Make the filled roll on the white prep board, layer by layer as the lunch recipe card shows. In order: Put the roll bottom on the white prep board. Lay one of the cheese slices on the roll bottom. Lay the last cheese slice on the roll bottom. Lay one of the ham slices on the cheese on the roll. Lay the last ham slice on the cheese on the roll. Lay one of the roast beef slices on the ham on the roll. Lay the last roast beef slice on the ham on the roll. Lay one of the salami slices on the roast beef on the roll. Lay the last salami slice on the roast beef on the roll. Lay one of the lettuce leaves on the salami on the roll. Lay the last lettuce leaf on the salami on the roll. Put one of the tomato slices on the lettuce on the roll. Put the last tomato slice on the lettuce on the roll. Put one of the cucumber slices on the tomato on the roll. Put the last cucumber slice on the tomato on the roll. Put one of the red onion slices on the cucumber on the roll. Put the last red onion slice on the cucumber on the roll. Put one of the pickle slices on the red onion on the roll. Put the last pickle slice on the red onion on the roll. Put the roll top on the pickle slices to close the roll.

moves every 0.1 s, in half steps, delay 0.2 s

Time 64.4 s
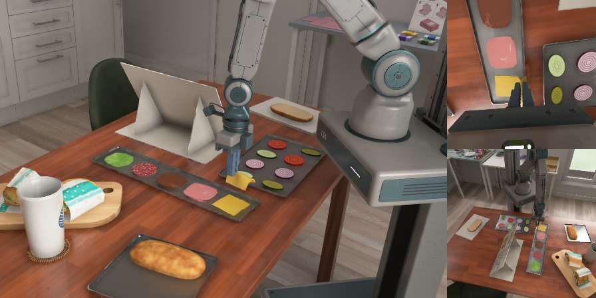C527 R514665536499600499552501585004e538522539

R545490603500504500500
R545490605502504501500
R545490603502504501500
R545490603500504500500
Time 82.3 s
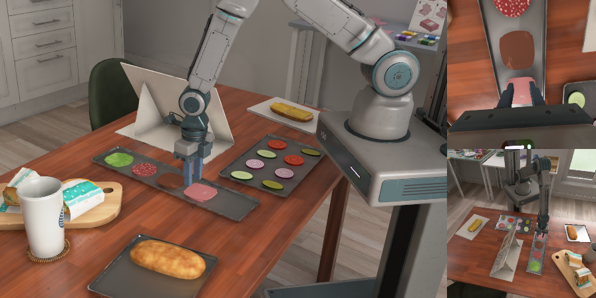C527 R487675540500600500554500584032e525537535

hold
hold
R505512497500498500500
R507522496
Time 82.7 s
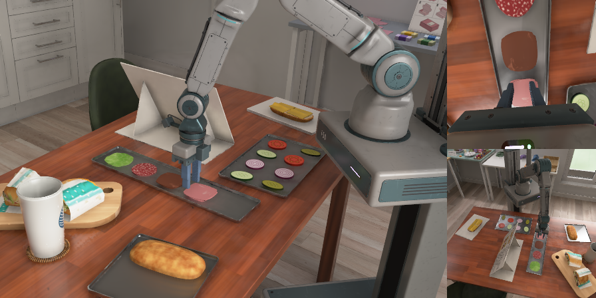C527 R487676539500600500554500584032e524538535

R505522497500498500500
R501512498
R500506500
R500508500500500500497
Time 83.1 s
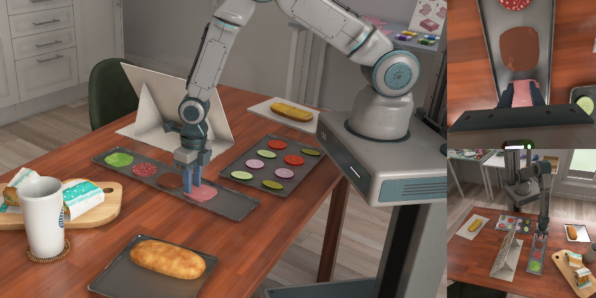C527 R488679539500600500553500585032e523541535

R500508500500500500509
hold
hold
hold
hold
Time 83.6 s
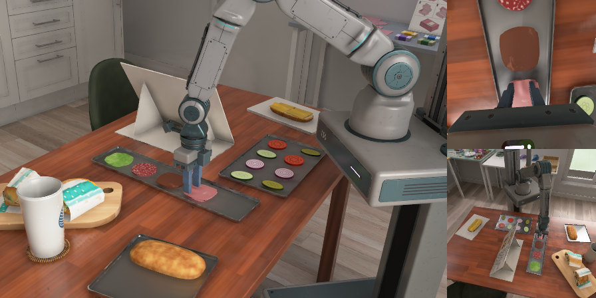C527 R487679539500600500553500585031e523541535

hold
R500506500
hold
R500504500
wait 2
R500504500500500500495
hold
R500504500500500500495
hold
R502504501500500500495
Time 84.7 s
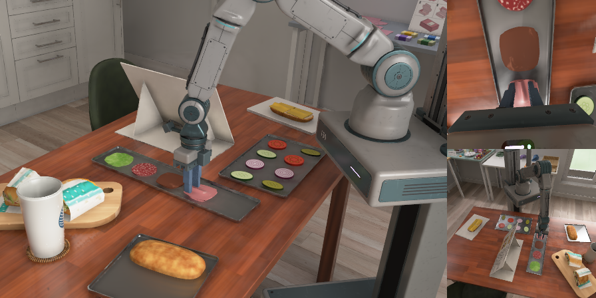C527 R487679539500600500553500585022e523541535

hold
R500504500500500500495
hold
R501504498501500498496
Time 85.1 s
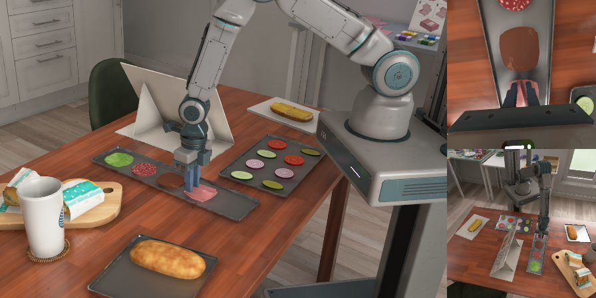C527 R488679539500600500553500585018e523541535

hold
R500504500500500500497
hold
R502504501500500500497
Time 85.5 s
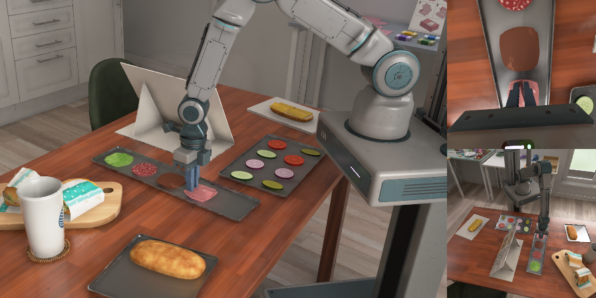C527 R487679539500600501553499585004e523541534

hold
hold
R502504501500500500505
hold
hold
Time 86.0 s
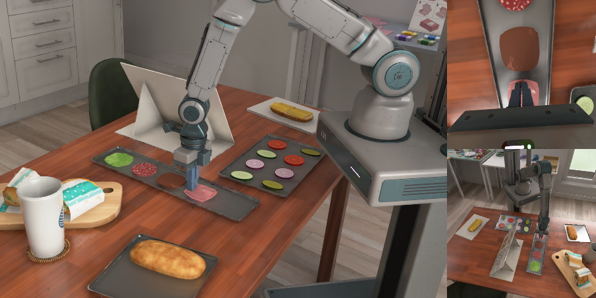C527 R487679539500600501553500585003e523541534

hold
hold
R500486500
R503464503
R516440517
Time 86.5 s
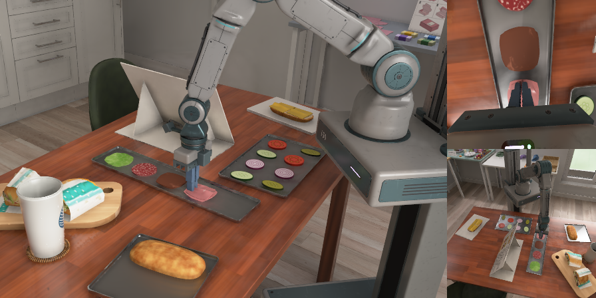C527 R488679539500600501553500585003e523541534

R534432536
R555446556
R570468572499502498500
R574482580498504499500
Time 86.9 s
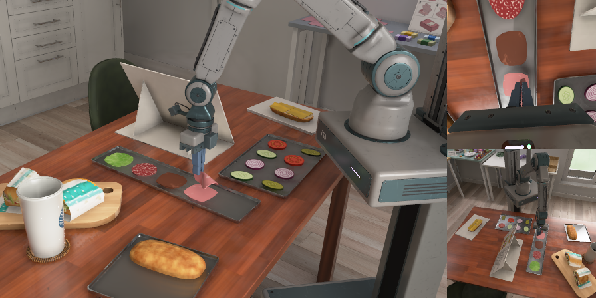C527 R492667544499600501553500585003e529531536

R573486584500504500500
R571486583500504500500
R571488583501504498500
R571488585501506498500
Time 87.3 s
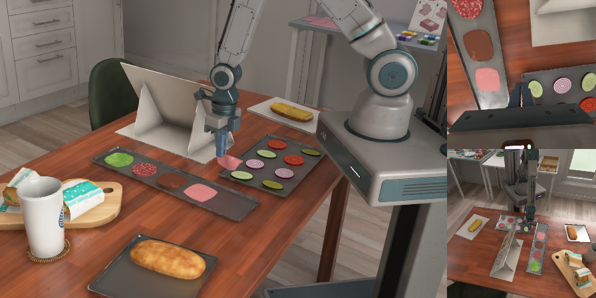C527 R506664559500600500554500584003e537523550

R568490586
R568490588500504500500
R565490590500504500500
R563490591502504501500
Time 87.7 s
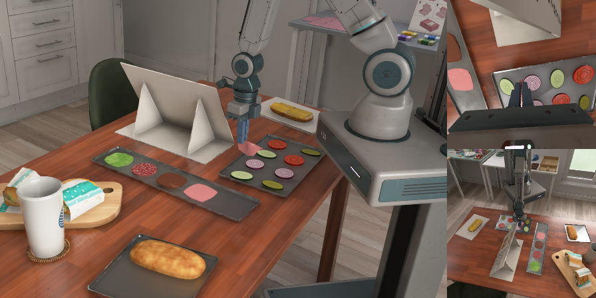C527 R521661576500600500557500582003e545519564

R563492591500506500500
R563492591500506500500
R560492594
R558494594500504500500
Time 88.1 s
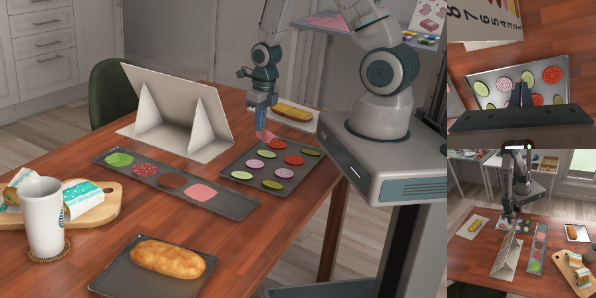C527 R537659598500600500560500580003e556517578

R555496595500506500500
R557496596
R555496597502504499500
R553498597502504501500
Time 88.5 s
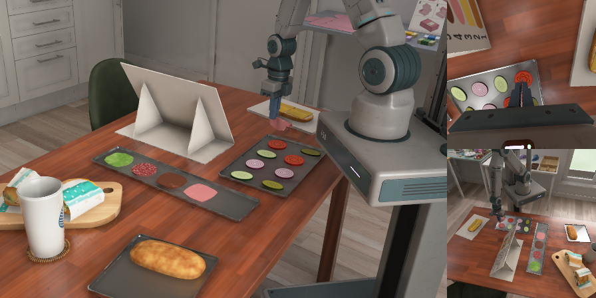C527 R548658616500600499562501578003e568518590

R550500598500504500500
R550502600500506500500
R546502601
R546504599500504500500
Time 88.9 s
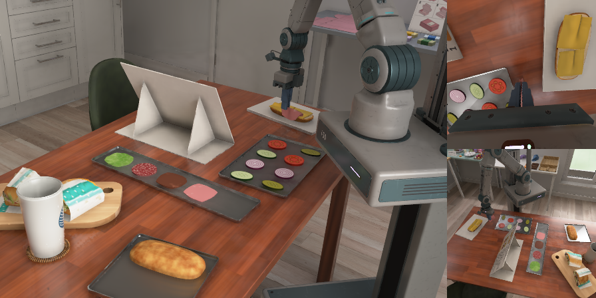C527 R561657639500600500565500576003e578521600

R544506599500504500500
R541514596
R533522585e529548545
R521532553
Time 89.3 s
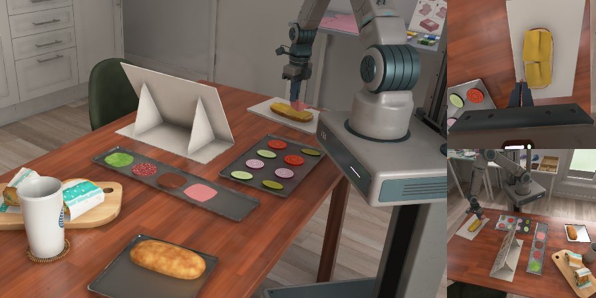C527 R570658657500600499567501574003e586528610

R509536521502500501540
R501524504502500501540
R500508500502500501532
hold
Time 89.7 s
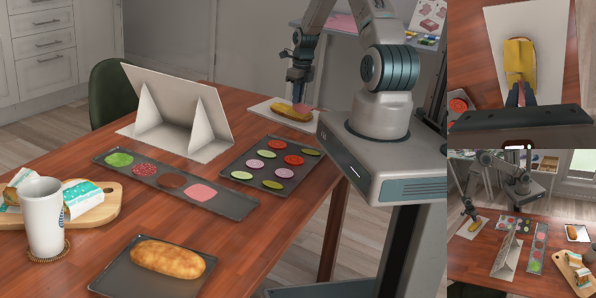C527 R575665670500600499567500574027e590537618

hold
hold
hold
R499480496
R493464486
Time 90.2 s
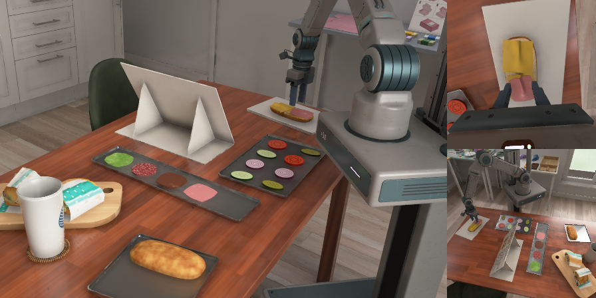C527 R575665670500600500567500574044e590537618

R481468456
R467484421
R458494402
R455500395501498498500
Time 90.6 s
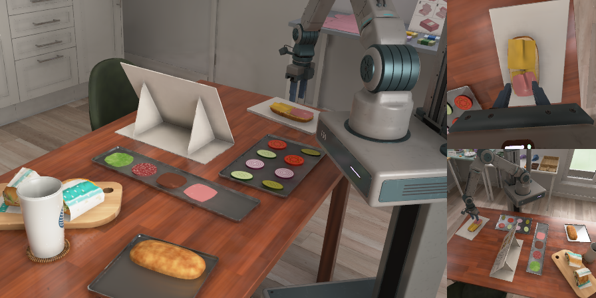C527 R574661667500600500567500574044e589532614

R455504395499496498500
R453504396498494499497
R449504397
R448506399500496500500
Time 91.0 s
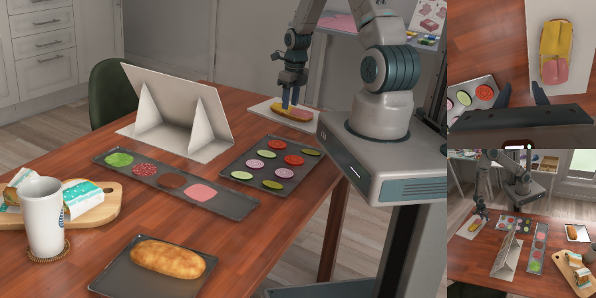C527 R564660644500600500566499575044e580525605

R446506401500496500500
R446508401498496499497
R443508402498496499500
R441508402500496500500
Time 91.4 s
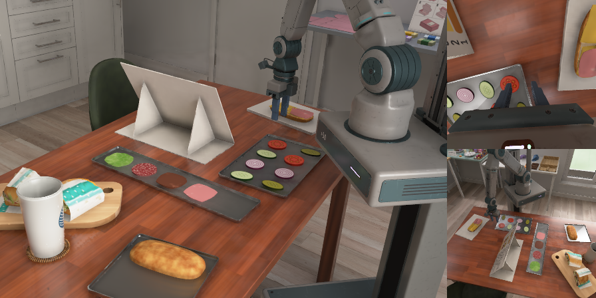C527 R552661623500600501563499577041e570521596

R441508404500494500500
R441510404500494500497
R438510407
R436512406500496500500
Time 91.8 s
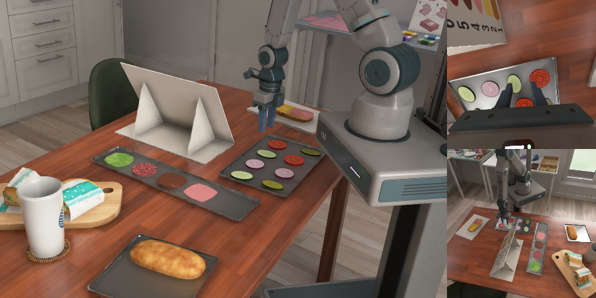C527 R540663602500600500561499580038e557520584

R433512408
R433512410498496501500
R430514411498496501500
R430514411500494500500
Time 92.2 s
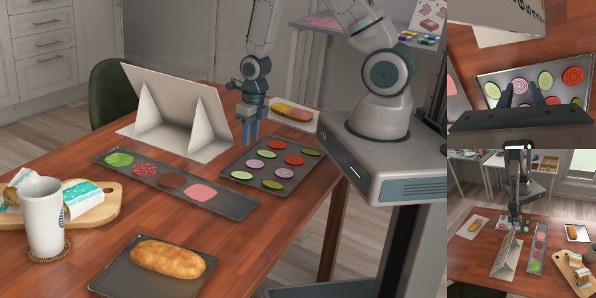C527 R526665582500600501558499581035e544522569

R428516413
R427516415500496500500
R425516416
R425516416499496502500
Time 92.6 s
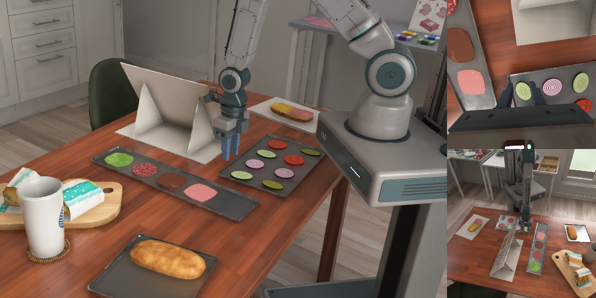C527 R511668563500600500556499583035e535526554

R428516421
R432516430
R451520452
R474524474
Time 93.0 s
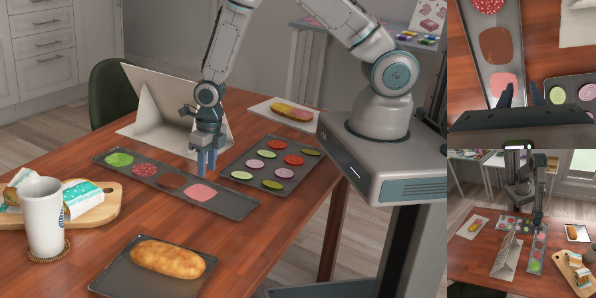C527 R495672546500600500554500584035e528532539

R490516491
R497508497
hold
hold
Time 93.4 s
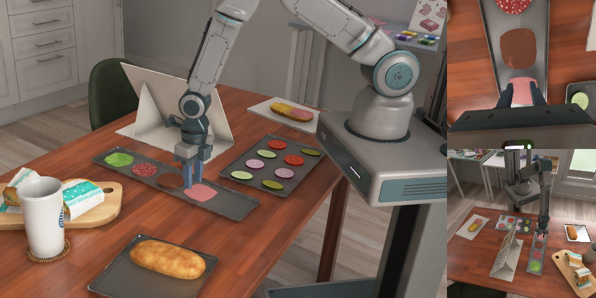C527 R488676539500600500554500584035e525538533

hold
R502506501501506498500
R501514502501514498500
R501518502500516500500
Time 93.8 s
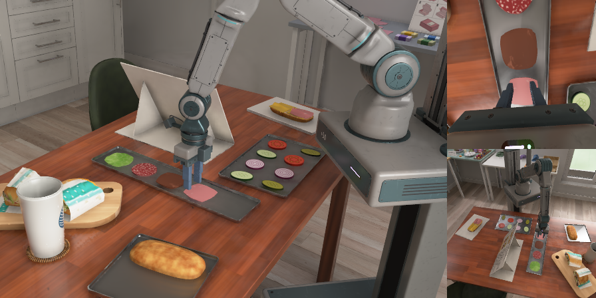C527 R488676539500600500554500584035e524538533

R501514502500512500500
R504512501
R502510501
R502508501
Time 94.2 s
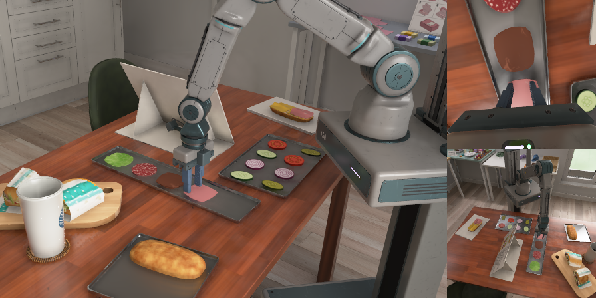C527 R488679539500600500562499579035e523541533

R502510501
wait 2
R500510500500500500495
hold
R502510501500500500495
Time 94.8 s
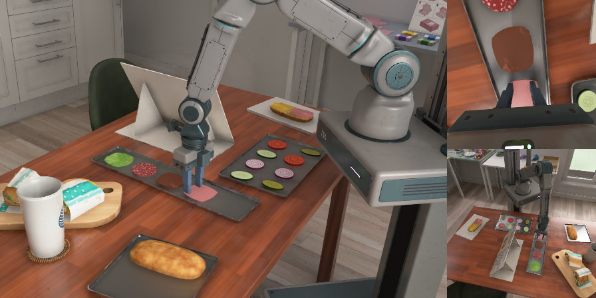C527 R488680539500600500562500578034e523541533

hold
R502510499501500498495
hold
R501510498500500500495
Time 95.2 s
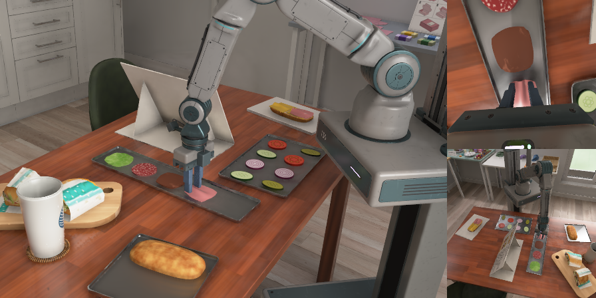C527 R488680539500600500562500578027e523541533

hold
R502510501500498500495
hold
R502510501501500498496
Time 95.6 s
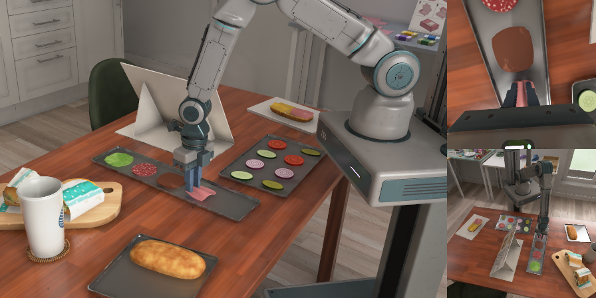C527 R488680539500600501562500578018e523541532

hold
R502510499500500500497
hold
R502510501498500499497
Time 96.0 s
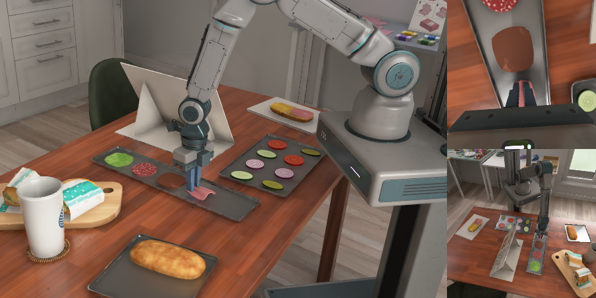C527 R488680539500600501562499578010e523541532

hold
R502510501501500498500
hold
hold
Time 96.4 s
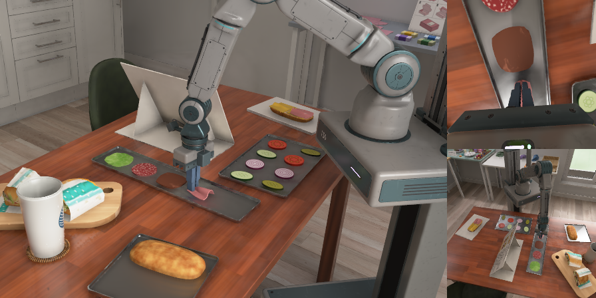C527 R488680539500600500562500578003e523541533

R502510501500500500505
hold
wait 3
R502490501
R504470501
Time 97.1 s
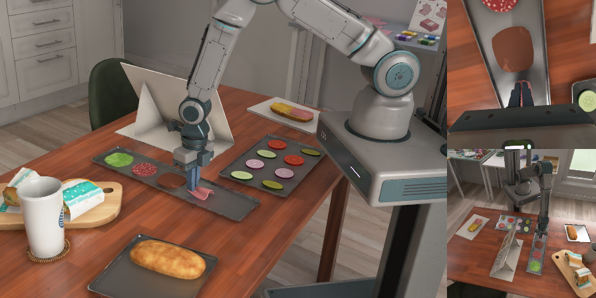C527 R488680539500600500562500578003e523541533

R515444512
R532430529
R555442550
R572464565
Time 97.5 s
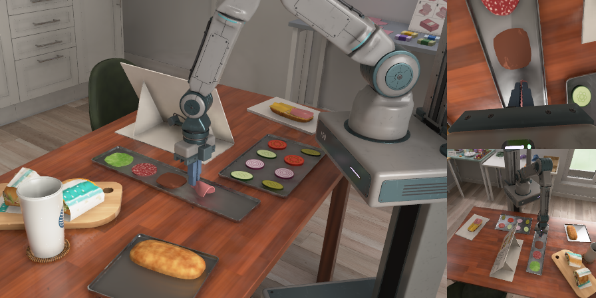C527 R489674540500600500562500578003e526536533

R576480574
R575484578
R574486580501502498500
R572488581
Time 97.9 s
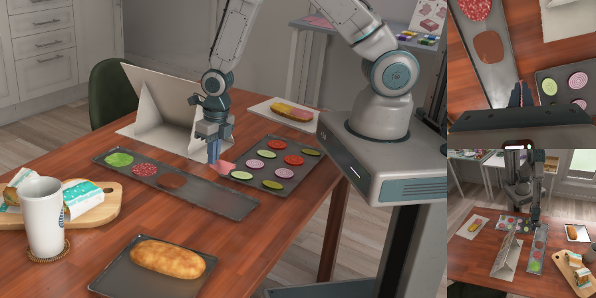C527 R503665553500600500562500578003e535525543

R569488582500502500500
R567488584
R566488588500502500500
R561490589
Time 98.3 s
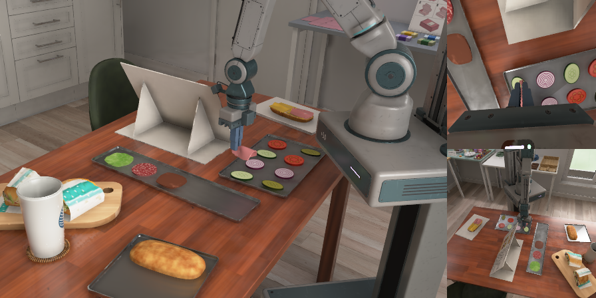C527 R518662570500600500563500578003e542520558

R558490592
R556492593501502498500
R553492595
R549492598
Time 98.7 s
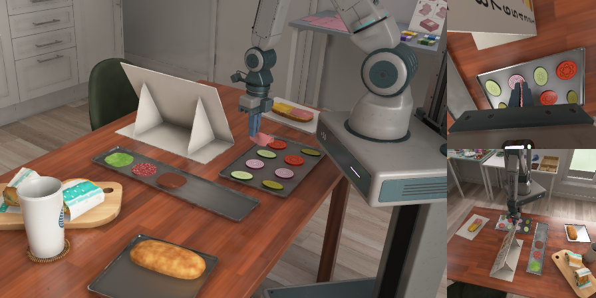C527 R532660589500600500564500577003e552517573

R546492599500502500500
R544494601
R540494600
R537494601502502501500
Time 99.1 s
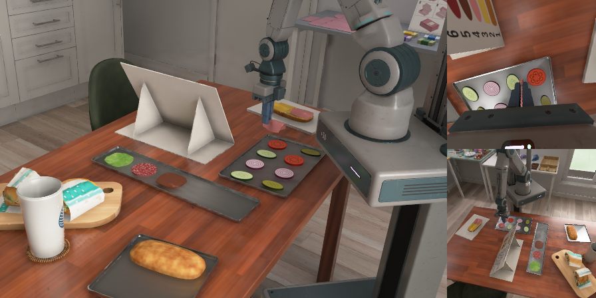C527 R543658609500600500565500576003e562517585

R534496604
R530498605
R528498605500502500500
R524498606
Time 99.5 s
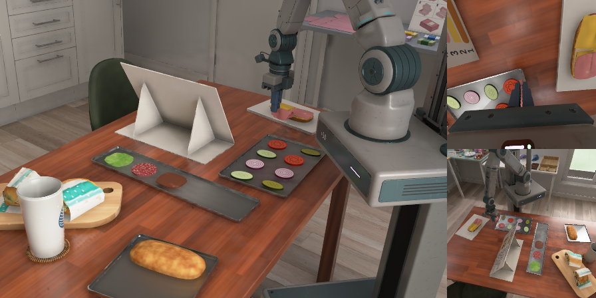C527 R551657631500600500566500575003e571520596

R521502607
R517504608
R515506607502502501500e522548551
R514508605
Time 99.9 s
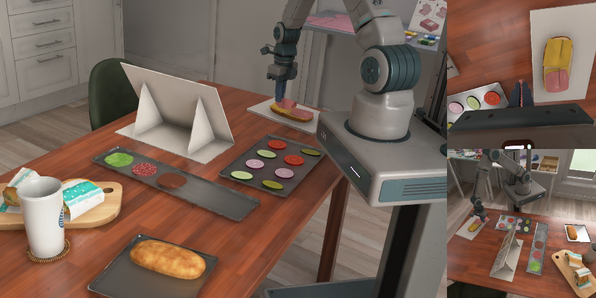C527 R557656653500600500566500575003e576527606

R509516600
R506526586
R503536552
R503536521500500500540
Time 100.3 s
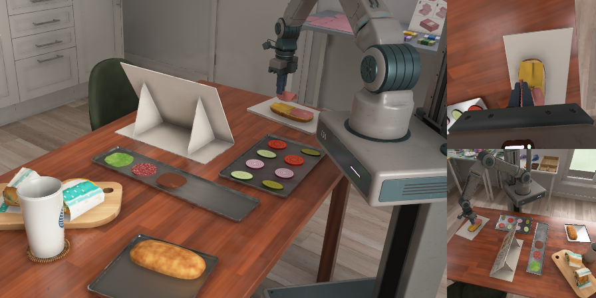C527 R560658676500600500567500574003e580539616

R499522504
hold
hold
R501500498
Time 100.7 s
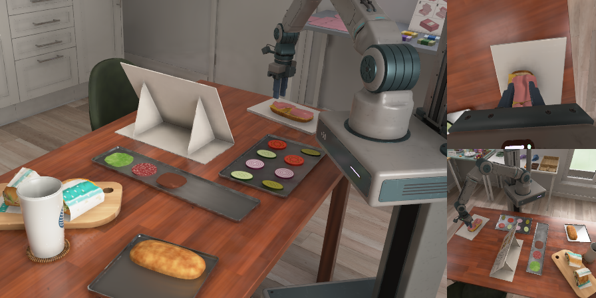C527 R560665683500600499567500574030e580547622

hold
hold
hold
R499482496
R499464487
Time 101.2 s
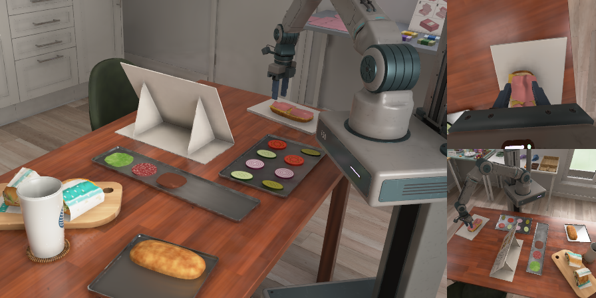C527 R560665683500600500567500574043e580547621

R500466454
R498482421
R496494400
R496498391500498500500
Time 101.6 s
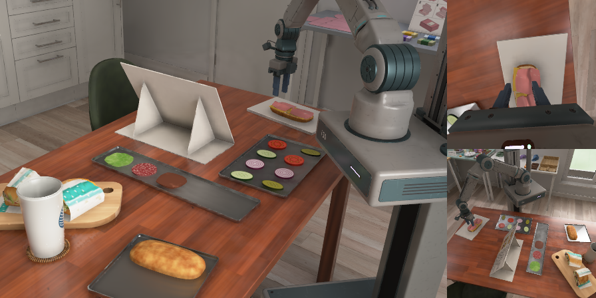C527 R560660676500600500567500574043e580541618

R494500389
R492502390500496500497
R488504389
R488504391498496499497
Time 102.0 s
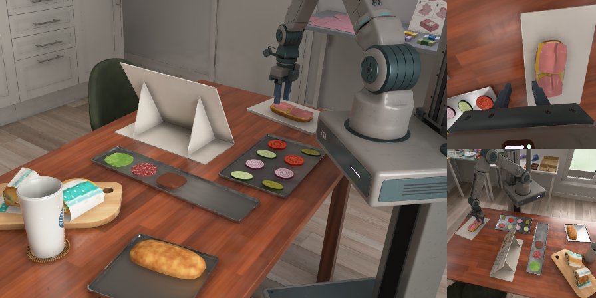C527 R559659654500600500566500575043e578530609

R486502391498496499500
R483502392
R479504391500498500500
R477506392500496500497
